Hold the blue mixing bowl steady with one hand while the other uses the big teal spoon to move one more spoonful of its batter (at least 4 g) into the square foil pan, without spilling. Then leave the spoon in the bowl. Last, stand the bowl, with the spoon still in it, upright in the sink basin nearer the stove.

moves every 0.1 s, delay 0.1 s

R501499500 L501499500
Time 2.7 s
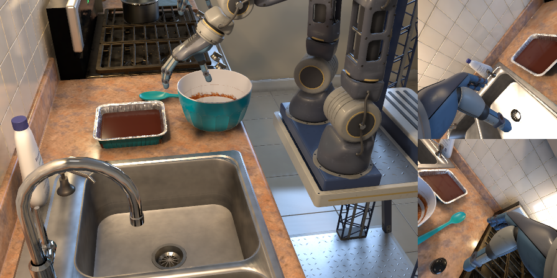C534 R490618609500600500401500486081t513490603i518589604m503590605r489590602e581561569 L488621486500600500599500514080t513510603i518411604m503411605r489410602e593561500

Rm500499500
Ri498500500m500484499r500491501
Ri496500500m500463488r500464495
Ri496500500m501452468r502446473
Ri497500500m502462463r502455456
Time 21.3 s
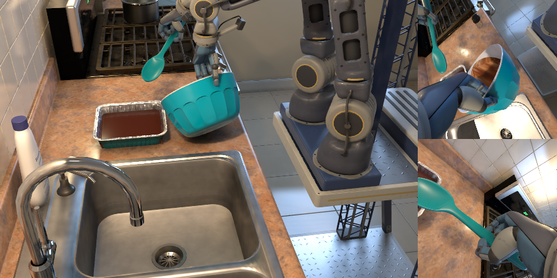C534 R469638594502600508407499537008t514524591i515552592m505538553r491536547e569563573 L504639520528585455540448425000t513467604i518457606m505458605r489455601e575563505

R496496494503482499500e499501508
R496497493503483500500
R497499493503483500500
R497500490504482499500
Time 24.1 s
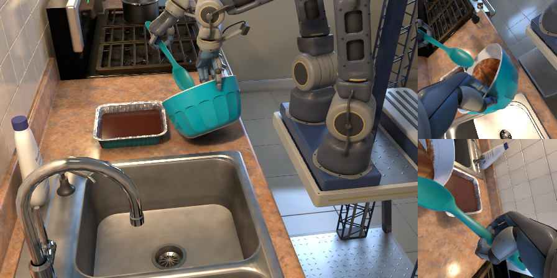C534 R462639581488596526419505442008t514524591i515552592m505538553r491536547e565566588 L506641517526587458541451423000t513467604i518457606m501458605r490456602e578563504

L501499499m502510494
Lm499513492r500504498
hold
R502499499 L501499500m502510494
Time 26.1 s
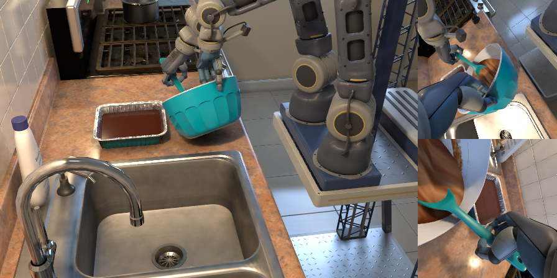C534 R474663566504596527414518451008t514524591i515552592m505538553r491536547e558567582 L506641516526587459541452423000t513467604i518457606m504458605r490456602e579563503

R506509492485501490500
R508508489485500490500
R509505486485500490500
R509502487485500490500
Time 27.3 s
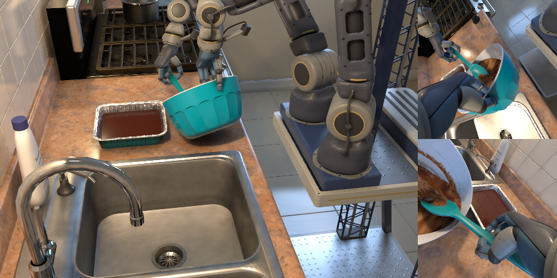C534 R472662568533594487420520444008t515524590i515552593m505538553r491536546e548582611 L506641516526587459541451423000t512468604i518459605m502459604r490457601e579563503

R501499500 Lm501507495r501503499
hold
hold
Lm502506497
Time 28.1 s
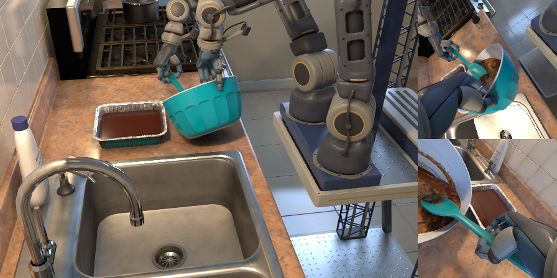C534 R472662569533594487420520444008t515524590i515552593m505538553r491536546e548582612 L506641516526587459541451423000t512468604i518458605m502459604r490457601e579563503

hold
R499495503498499501500 Lm502507496
R496489507495497503500
R493482512491494505500
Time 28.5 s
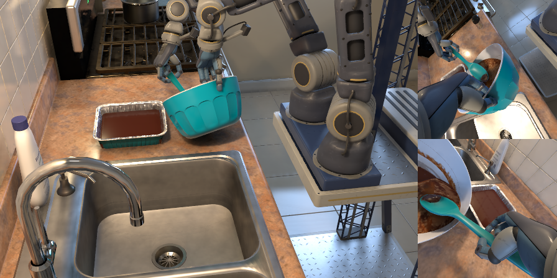C534 R471661569532594486420519443008t515524590i515552593m505538553r491536546e548582612 L506641516526587459541452423000t512468604i518458605m502458604r490457601e579563503

R490478515489493506500 Lm501508495
R484477515490493505500
R478477512492494504500
R469478507496496503500 Lm498510494r500502499
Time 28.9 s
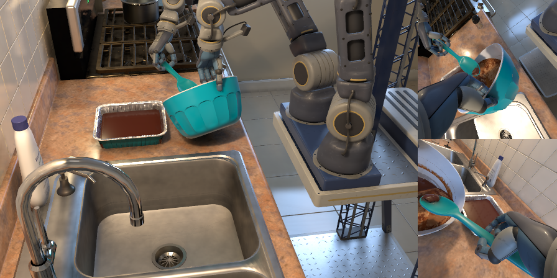C534 R466653574527593476425505434008t515524590i515552593m505538553r491536546e548589622 L506641516526587459541452423000t513468604i518458605m506459604r490457601e579563503

R462479503499498502500
R459481499502499502500
R460484496504499503500
R464488489508498506500
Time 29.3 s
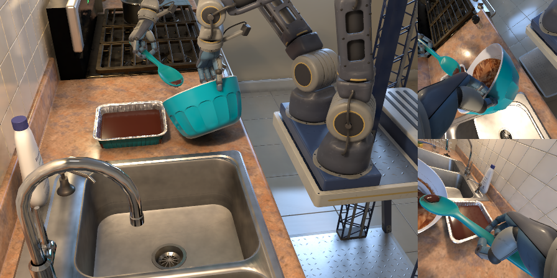C534 R450644576525593475428501431008t515524590i515552593m505538553r491536546e535596619 L506641516526587459541452423000t513468604i518458605m506459604r490457601e579563503

R468493482512497509500e476502475
R471495478515496511500e480499474
R474497478515496512500e484496473
R482498477515496513500e494491476
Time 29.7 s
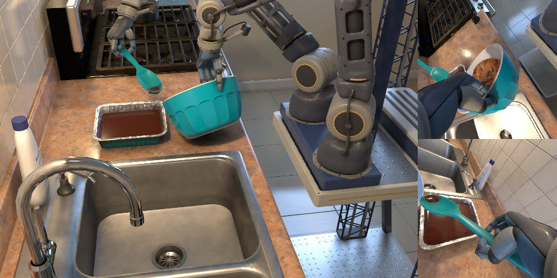C534 R434641569514599491431504428008t515524590i515552593m505538553r491536546e524597608 L506641516526587459541451423000t513468604i518458605m506459604r490457601e579562503

R491500477514496513500
R500501477514496513500
R505503478514496512500
R508503477514496512500
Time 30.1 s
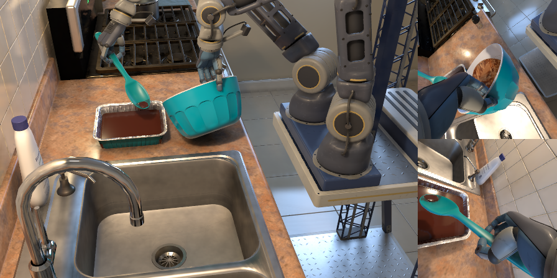C534 R429642560495599513435506425008t515524590i515552593m505538553r491536546e524592599 L506641516526587459541451423000t513468604i518458605m506459604r490457601e579563503

R508504478513496512500
R510505480512497511500
R511507484511498510500
R511506487509499509500
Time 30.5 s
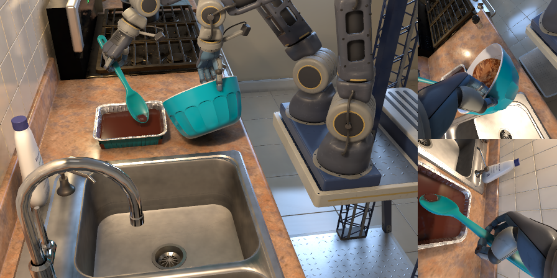C534 R431644551476592531438510423008t515524590i515552593m505538553r491536546e530582590 L506641516526587459541451423000t513468604i518458605m506459604r490457601e579563503

R510504491508500508500t499505498i501491495
R506500496507500507500
R502495499506500506500
R500493501506500507500 Lt505465479m499509495r500503499
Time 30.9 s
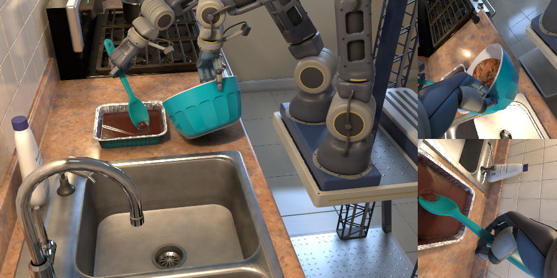C534 R435646548464584542437511423008t515524590i515552593m505538553r491536546e536576580 L506641516526587459541451423000t513468604i518458605m506459604r490457601e579563503

R500494501507500507500
R500494501508500508500 Lm499508496
R500493501508500508500 Lm502504499
R498486502505500505500
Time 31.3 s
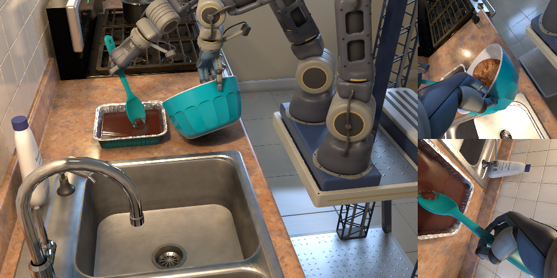C534 R434643549455574550436512424008t514524591i515552592m505538553r491536546e540573573 L506641516526587459541451423000t513468604i518458605m502459604r490457601e579563503

R496480506501500501500
R494476509498501498500 Lm501506496r501504498
R494476510495501495500 Lm500507495
R495478512492501492500
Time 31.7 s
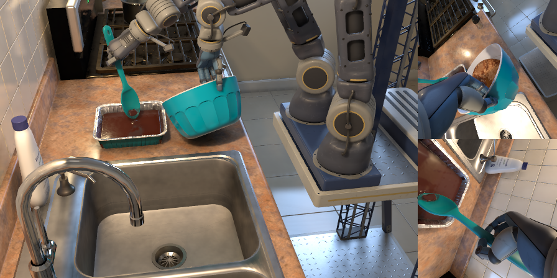C534 R432636551453571552435512425008t514524591i515552592m505538553r491536546e541572573 L506641516526587459541452423000t513468604i518458605m504458605r490457602e579563503

R497479515489502489500
R498481517486502488500 Lm501505498r500503499
R499482517486502488500
R502484518486502488500
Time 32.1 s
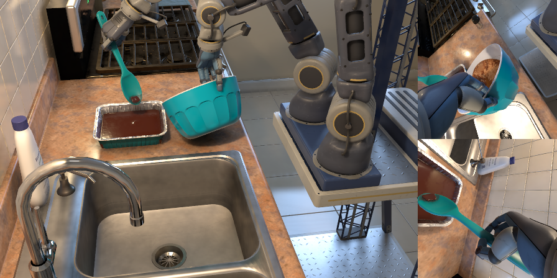C534 R430627556467585541435511425008t514524591i515552592m505538553r491536546e537576584 L506641516526587459541452423000t513468604i518458605m502459604r490457601e579563503

R509486518487503488500
R522491521488504489500
R535496521489505491500
R542500521491505492500e533487518
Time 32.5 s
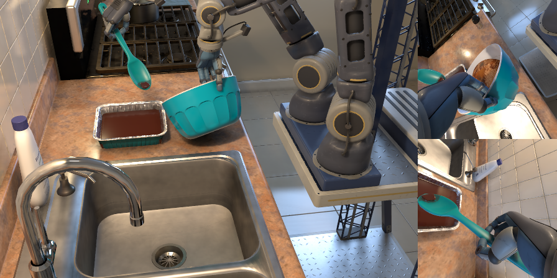C534 R434622564485596524433508426008t514524591i515552592m505538553r491536546e536579592 L506641516526587459541452423000t513468604i518458605m503459605r490457602e579563503

R542504518492505493500e534488515
R538512515494504495500
R534520511496503497500
R532523509497503498500 Lt504465479m501506496r501504498
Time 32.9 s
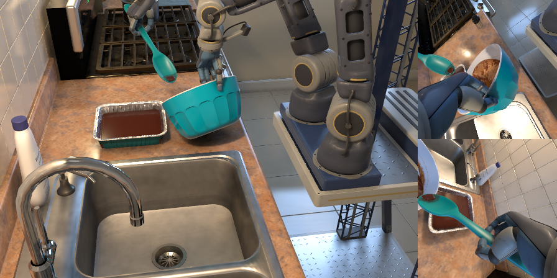C534 R452625572496599514429507430008t514524591i515552592m505538553r491536546e550574599 L506641516526587459541452423000t513468604i518458605m503458605r490457602e579563503

R530523508498503498500
R523518507499502498500
R516511504499501499500
R509505502
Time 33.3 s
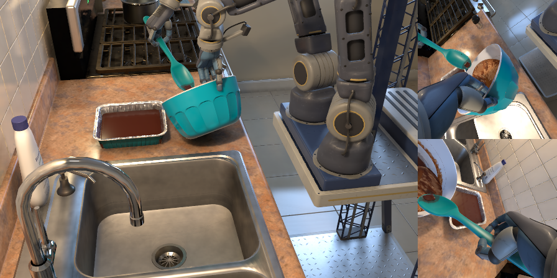C534 R464635576499599511426507433008t514524591i515552592m505538553r491536546e561571599 L506641516526587459541452423000t513468604i518458605m503459604r490457602e578563503

hold
hold
hold
hold
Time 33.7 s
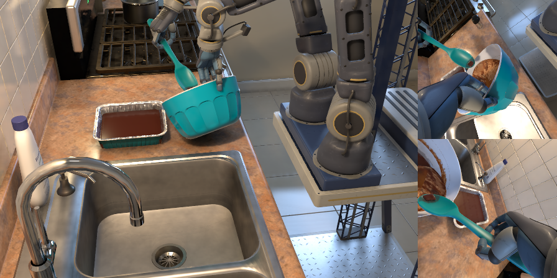C534 R466636577499599510426506433008t514524591i515552592m505538553r491536546e562570600 L506641516526587459541452423000t513468604i518458605m503459604r490457602e578563503

hold
hold
hold
hold
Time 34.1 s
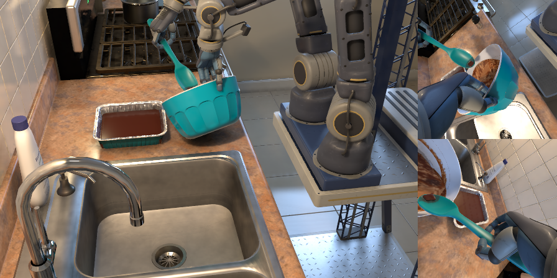C534 R466636577499599510426506433008t514524591i515552592m505538553r491536546e562570600 L506641516526587459541452423000t513468604i518458605m503459604r490457601e579563503

R501499500
hold
hold
hold
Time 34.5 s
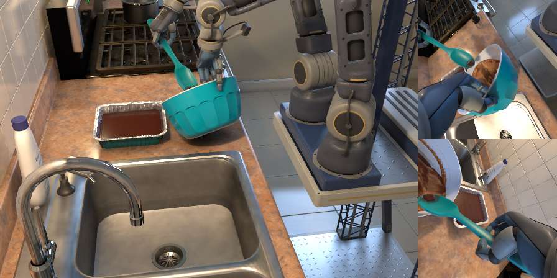C534 R466637577499599510426506433008t514524591i515552592m505538553r491536546e562570600 L506641516526587459541452423000t513468604i518458605m503459604r490457601e579563503

hold
hold
hold
R501502495501501502500
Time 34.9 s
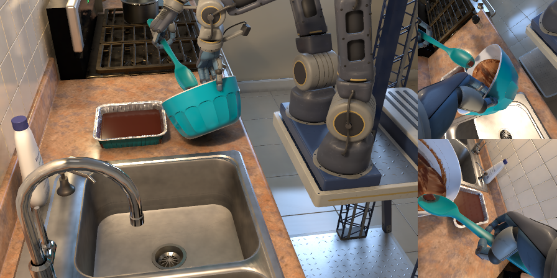C534 R466637577499599510426506433008t514524591i515552592m505538553r491536546e562570600 L506641516526587459541452423000t513468604i518458605m503459604r490457601e579563503

R501505490503502503500t501509496i503488492
R501507488504503504500t501510496i503487492
R501507490503503504500t502512495i503486491
R502503494502501503500
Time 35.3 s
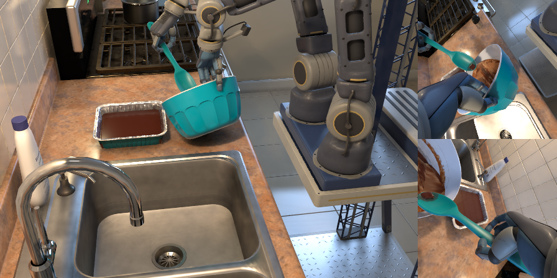C534 R466639574496599514424506435008t514524591i517551592m505538553r491536546e563568596 L506641516526587459541452423000t513468604i518458605m503459604r490457601e579563503

Ri500486492
R501499499
hold
R501499500
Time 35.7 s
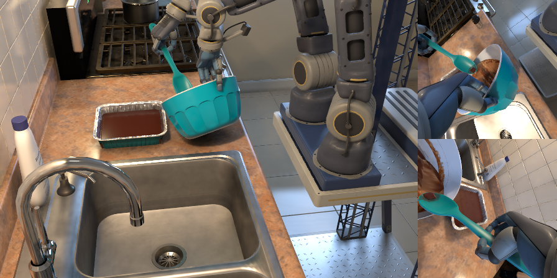C534 R466640572493598516423505436008t515524591i515551592m505538553r491536546e564568594 L506641516526587459541452423000t513468604i518458605m503459604r490457601e578563503

hold
R502499500
R505503498
R508508496500501499500
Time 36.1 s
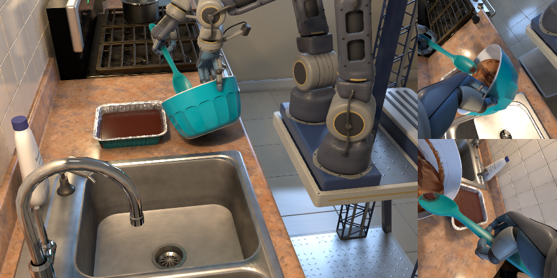C534 R466640572493598516423505436008t515524591i515551592m505538553r491536546e564568594 L506641516526587459541452423000t513468604i518458605m503459604r490457601e579563503

R513514493501502498500
R517519490502502497500
R517521489501501497500
R516522490
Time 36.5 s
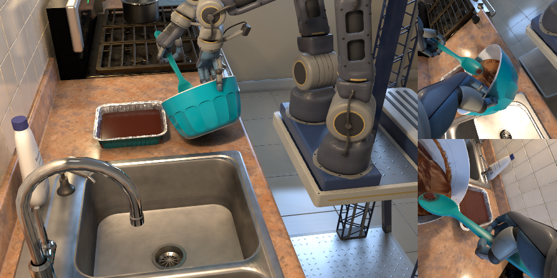C534 R471646569496598518422508438008t515524591i515551592m505538553r491536546e565566590 L506641516526587459541452423000t513468604i518458605m503459604r490457601e579563503

R513521492498500498500 Lm501505498r500503499
R509519494497500497500
R505516496495500496500
R501513498493500496500
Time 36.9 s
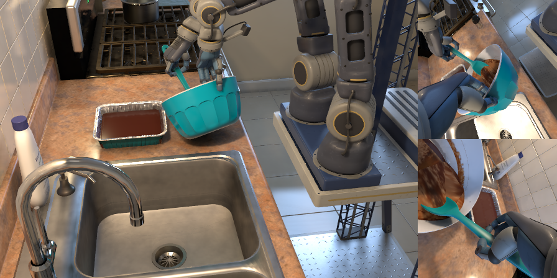C534 R476656566500599515422510438008t515524591i515551592m505538553r491536546e564567591 L506641516526587459541452423000t513468604i518458605m503458605r490457602e579563503

R497510498493500496500
R495509498493500495500
R494510497492500495500
R493510496491500494500
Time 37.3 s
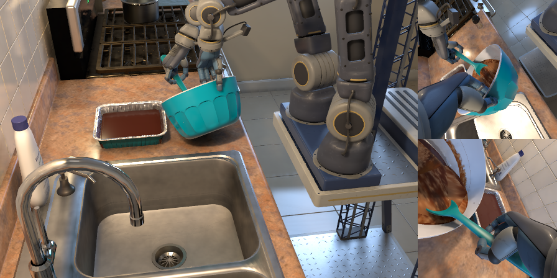C534 R475661564507600506423509437008t515524591i515551592m505538553r491536546e558571599 L506641516526587459541452423000t513468604i518458605m503458605r489457602e579563503

R494510493488500492500
R496509493486500491500
R499507495485500491500
R501503498485500490500
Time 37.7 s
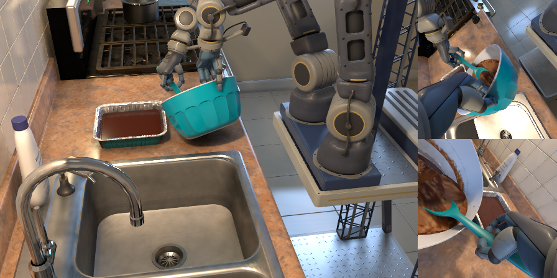C534 R473666561519598489424507435008t515524591i515551592m505538553r491536546e549580609 L506641516526587459541452423000t513468604i518458605m503458605r490457602e579563503

R501497506486500491500
R498490513489500493500
R495484518493500496500
R493481518497500498500
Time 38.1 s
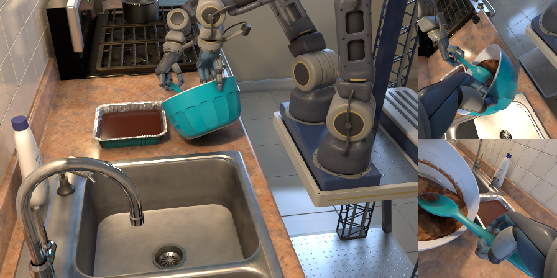C534 R473665563532590470425505434008t515524591i515551592m505538553r491536546e545588619 L506641516526587459541452423000t513468604i518458605m503458605r490457602e579563503

R494484515e501503504
R496489510
hold
hold
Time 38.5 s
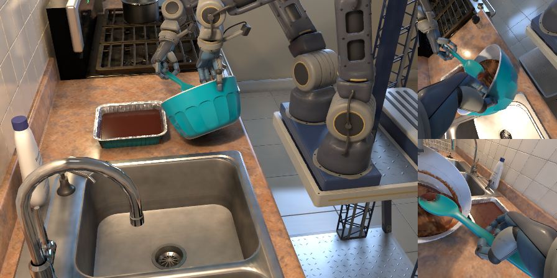C534 R470659569533589468425504434008t515524591i515551592m505538553r491536546e546590621 L506641516526587459541452423000t513468604i518458605m503458605r490457602e579563503

R501499500
hold
Lt503465479m501506497r501504498
hold
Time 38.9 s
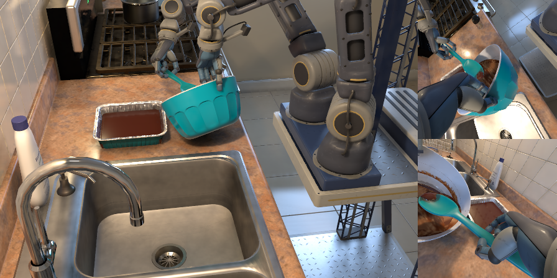C534 R469659570533589468425504434008t515524591i515551592m505538553r491536546e546590621 L506641516526587459541452423000t513468604i518458605m503458605r490457602e579563503

hold
hold
hold
Rt501513494i503487493
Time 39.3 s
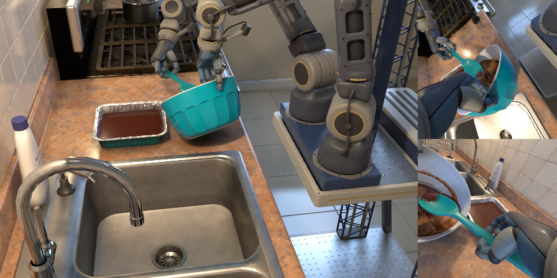C534 R469659570533589468425504434008t515524591i515551592m505538553r491536546e546590621 L506641516526587459541452423000t513468604i518458605m504458605r490458602e579563503

hold
R501496500501500501500
R501488500506500506500
R500484500511499511500
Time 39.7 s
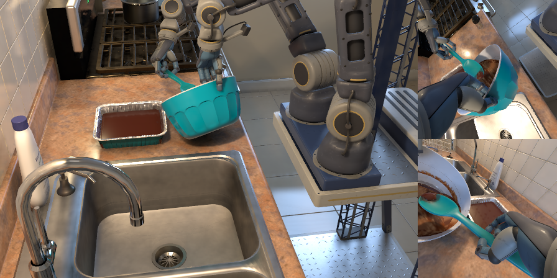C534 R469658570533589469425504434008t515524591i515551592m505538553r491536546e546589621 L506641516526587459541452423000t513468604i518458605m504458605r490458602e579563503

R499489500514499512500
R500497498515500511500
R502502495516500511500
R505506490516500511500
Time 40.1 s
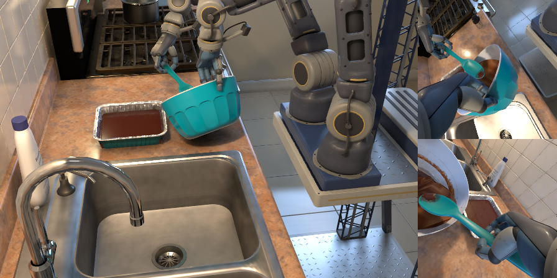C534 R468655570517598487425504434008t515524591i515551592m505538553r491536546e552580612 L506641516526587459541451423000t513468604i518458605m504458605r490458602e579563503

R508508485514500510500
R510508482511500507500
R509509485
R506510489499500500500
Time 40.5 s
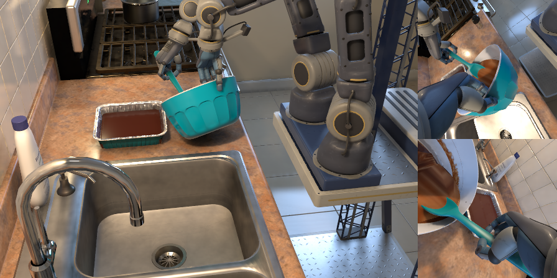C534 R471658565502600507424507436008t515524591i515551592m505538553r491536546e556572599 L506641516526587459541452423000t513467604i518458605m504458605r490458602e579563503

R503512492491500495500
R502512491486500491500
R504508486484500489500
R507503480484500489500
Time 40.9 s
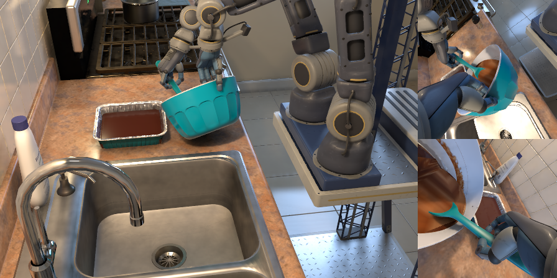C534 R472664560509600497424505435008t514524591i515551592m505538553r491536546e552576604 L506641516526587459541452423000t513468604i518458605m504459605r490458602e579563503

R509502478483500489500
R509502481484500490500
R505499492487500491500
R498494505490500493500
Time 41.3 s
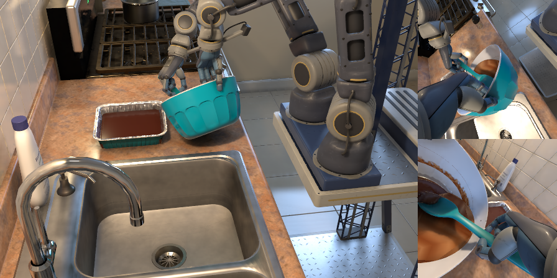C534 R476666551526593474425502434008t514524591i515551592m505538553r491536546e546584614 L506641516526587459541452423000t513468604i518458605m504459605r490458602e579563503

R491488521493500496500
R486485532496500498500
R485486535
R487490530501500500500
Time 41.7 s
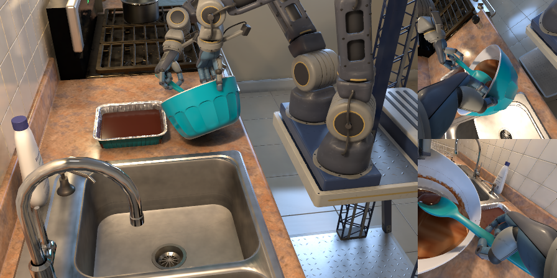C534 R472661558532588465425501434008t514524591i515551592m505538553r491536546e545590620 L506641516526587459541452423000t513468604i518458605m504459605r490458602e579563503

R493494517
hold
R501499500
hold
